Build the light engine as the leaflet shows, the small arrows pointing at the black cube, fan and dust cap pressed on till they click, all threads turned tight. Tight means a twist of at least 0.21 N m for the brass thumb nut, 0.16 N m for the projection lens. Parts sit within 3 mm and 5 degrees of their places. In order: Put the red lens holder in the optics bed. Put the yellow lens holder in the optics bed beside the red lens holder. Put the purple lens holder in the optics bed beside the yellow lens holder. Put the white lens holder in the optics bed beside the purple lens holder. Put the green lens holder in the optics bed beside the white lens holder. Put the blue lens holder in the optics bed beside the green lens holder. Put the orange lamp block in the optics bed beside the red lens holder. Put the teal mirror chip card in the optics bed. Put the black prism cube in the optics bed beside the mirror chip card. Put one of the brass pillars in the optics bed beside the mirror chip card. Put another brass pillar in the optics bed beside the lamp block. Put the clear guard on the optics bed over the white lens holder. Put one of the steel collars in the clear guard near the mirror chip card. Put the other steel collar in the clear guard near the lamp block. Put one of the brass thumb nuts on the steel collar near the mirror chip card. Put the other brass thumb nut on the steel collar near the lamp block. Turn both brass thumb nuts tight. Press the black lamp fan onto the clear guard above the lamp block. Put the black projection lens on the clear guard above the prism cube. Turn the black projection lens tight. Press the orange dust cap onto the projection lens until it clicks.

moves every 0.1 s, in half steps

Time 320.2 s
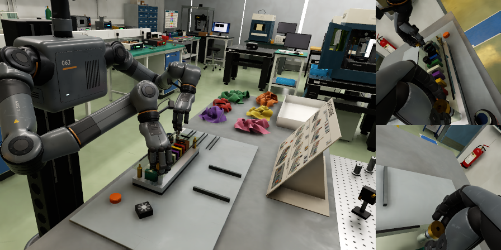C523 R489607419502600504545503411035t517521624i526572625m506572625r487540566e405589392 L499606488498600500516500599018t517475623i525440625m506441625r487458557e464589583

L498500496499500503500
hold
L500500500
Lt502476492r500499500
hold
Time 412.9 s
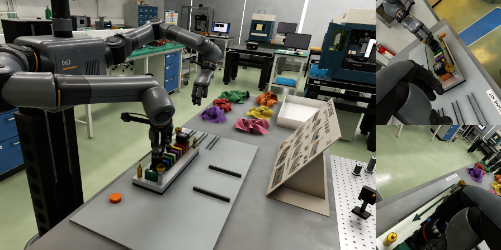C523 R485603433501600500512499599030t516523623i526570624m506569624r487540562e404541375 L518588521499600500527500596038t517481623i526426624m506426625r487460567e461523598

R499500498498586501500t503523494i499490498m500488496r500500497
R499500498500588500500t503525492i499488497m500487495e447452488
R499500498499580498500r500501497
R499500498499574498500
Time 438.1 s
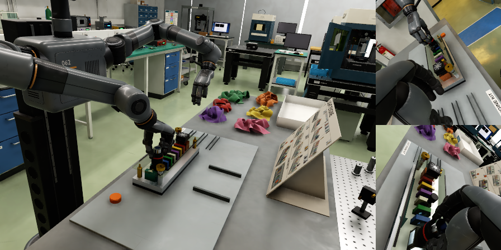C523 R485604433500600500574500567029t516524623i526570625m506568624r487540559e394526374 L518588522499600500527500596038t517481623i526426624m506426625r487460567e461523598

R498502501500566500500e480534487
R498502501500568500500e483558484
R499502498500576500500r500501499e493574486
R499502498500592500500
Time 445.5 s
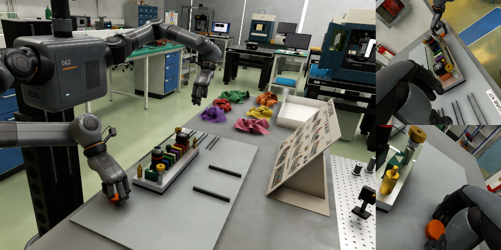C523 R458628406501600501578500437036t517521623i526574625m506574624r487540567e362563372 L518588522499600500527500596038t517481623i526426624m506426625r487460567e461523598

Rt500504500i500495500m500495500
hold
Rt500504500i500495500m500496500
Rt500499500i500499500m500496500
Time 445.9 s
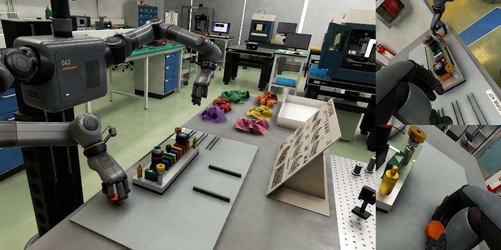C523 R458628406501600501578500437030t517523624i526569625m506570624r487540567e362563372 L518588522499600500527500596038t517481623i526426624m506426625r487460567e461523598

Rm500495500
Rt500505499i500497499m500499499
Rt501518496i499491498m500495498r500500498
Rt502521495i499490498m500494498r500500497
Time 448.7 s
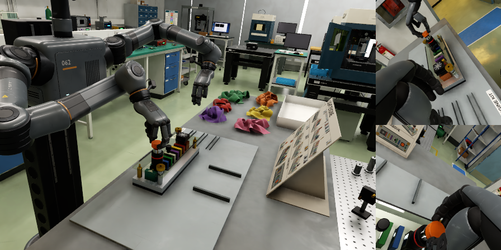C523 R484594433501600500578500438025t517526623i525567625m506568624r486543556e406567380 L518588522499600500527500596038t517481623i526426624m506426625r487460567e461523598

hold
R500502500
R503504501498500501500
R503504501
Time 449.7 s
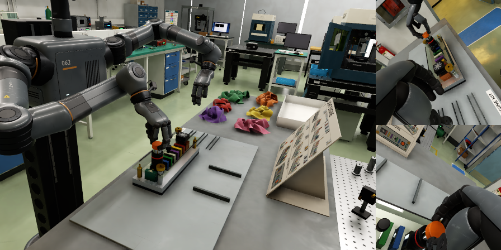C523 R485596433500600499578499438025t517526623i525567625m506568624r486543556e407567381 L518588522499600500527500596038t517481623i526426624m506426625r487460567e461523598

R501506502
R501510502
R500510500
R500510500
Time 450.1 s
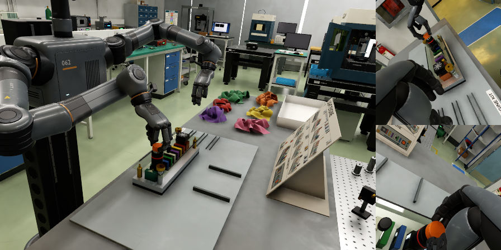C523 R485597433500600499578499438025t517526623i525567625m506568624r486543556e407568381 L518588522499600500527500596038t517481623i526426624m506426625r487460567e461523598

R499508498
R499506498
hold
R500502500
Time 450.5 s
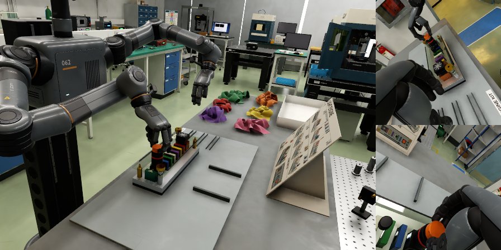C523 R485598433500600499578499438025t517526623i525567625m506568624r486543556e407568381 L518588522499600500527500596038t517481623i526426624m506426625r487460567e461523598

hold
hold
R500504500
R500508500
R500512500
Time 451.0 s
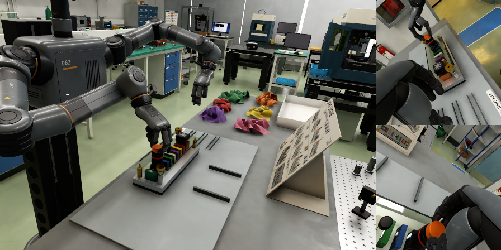C523 R485599433500600499578499438025t517526623i525567624m506568624r486543556e407569381 L518588522499600500527500596038t517481623i526426624m506426625r487460567e461523598

R500516500
R500520500
R499522498
hold
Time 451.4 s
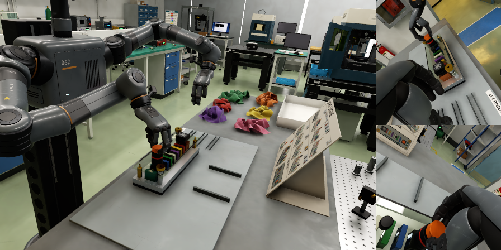C523 R485599434501600499578498438025t517526623i525567624m506567623r486543556e406569381 L518588522499600500527500596038t517481623i526426624m506426625r487460567e461523598

R499518498
R499510498
R499504498
R500498500
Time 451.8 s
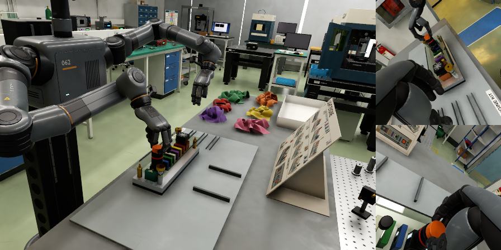C523 R485599433501600499578499438025t517526623i525567624m506567623r486543556e406569381 L518588522499600500527500596038t517481623i526426624m506426625r487460567e461523598

R500494500
R500494500
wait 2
Rt501516496i499492498m500493498
Rt501500500i500499500m500499500
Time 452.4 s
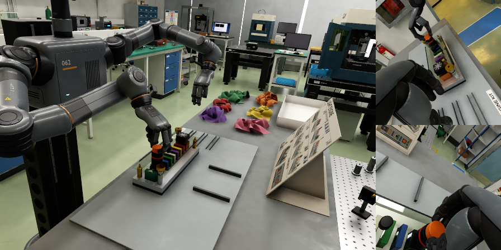C523 R485599433500600499578499438025t517526623i525567624m506568624r486543556e407569381 L518588521499600500527500596038t517481623i526426624m506426625r487460567e461523598

Rt500499500i500501500m500501500
Rt500499500i500502500m500502500
Rt500499500i500502500m500502500
Rt500498500i500502500m500503500
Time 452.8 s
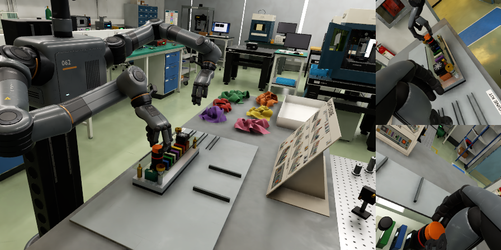C523 R485598433500600499578499438030t517523623i526569625m506569624r486543556e407569381 L518588521499600500527500596038t517481623i526426624m506426625r487460567e461523598

Rt500492500i501508500m500508500r500499504
Rt500493500r500499505
Rt500495500m500504500r500499505
Rt500499500m500501500r500499506
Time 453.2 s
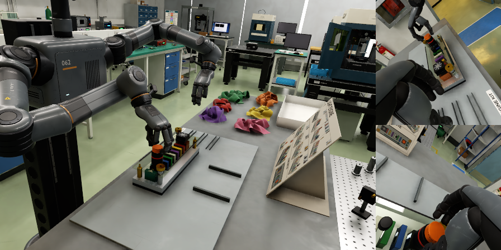C523 R485598433500600499578499438044t517516624i526577625m506577624r487541561e407569381 L518588521499600500527500596038t517481623i526426624m506426625r487460567e461523598

Rr500499505
Rr500499504
R499496498r500500502
R499492498
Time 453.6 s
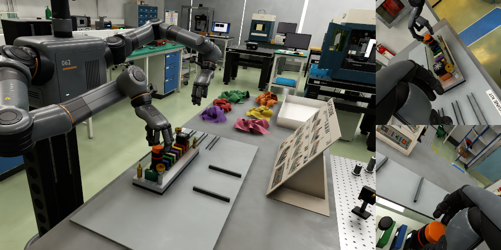C523 R485598433500600499578499438045t517516624i526577625m506577624r487540566e407569381 L518588522499600500527500596038t517481623i526426624m506426625r487460567e461523598

R500482500r500500501
R498468501e508482498
R496458496
R491454487
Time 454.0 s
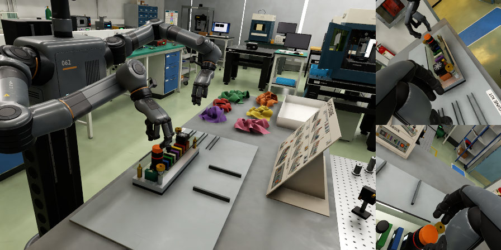C523 R485592433500600499578499438045t517516624i526577625m506577624r487540567e408566380 L518588522499600500527500596038t517481623i526426624m506426625r487460567e461523598

R480458468
R465466448
R453476432
R447478424
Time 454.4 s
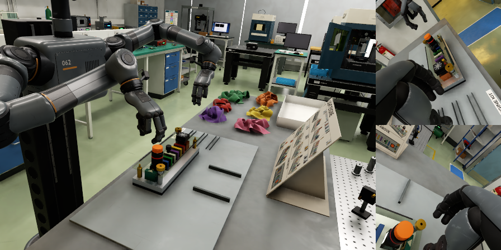C523 R478585423500600499578499438045t517516624i526577625m506577624r487540567e397562375 L518588522499600500527500596038t517481623i526426624m506426625r487460567e461523598

R451482428e408472472
R462486445e423470480
R476490465
R490494485
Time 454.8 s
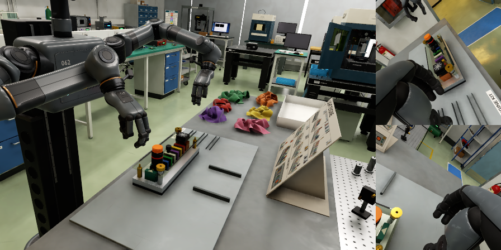C523 R470581411501600499578499438045t517516624i526577625m506577624r487540567e381557370 L518588521499600500527500596038t517481623i526426624m506426625r487460567e461523598

hold
hold
hold
hold
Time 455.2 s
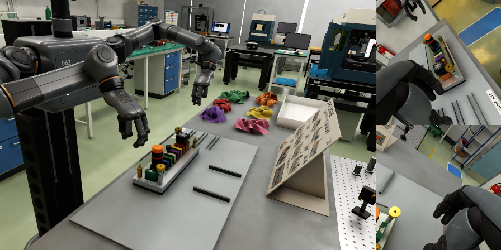C523 R470581410500600499578499438045t517516624i526577625m506577624r487540567e380556370 L518588521499600500527500596038t517481623i526426624m506426625r487460567e461523598

hold
hold
hold
hold
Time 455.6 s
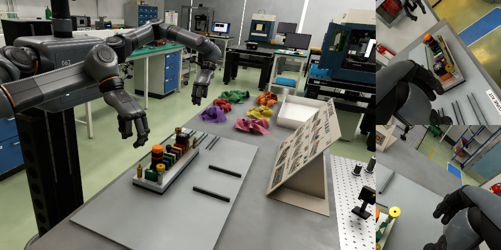C523 R470581410500600499578499438045t517516624i526577625m506577624r487540567e380557370 L518588522499600500527500596038t517481623i526426624m506426625r487460567e461523598

R500500500
hold
hold
hold
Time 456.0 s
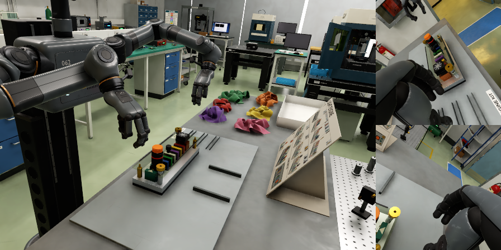C523 R470581410500600499578499438045t517516624i526577625m506577624r487540567e380557370 L518588522499600500527500596038t517481623i526426624m506426625r487460567e461523598

done
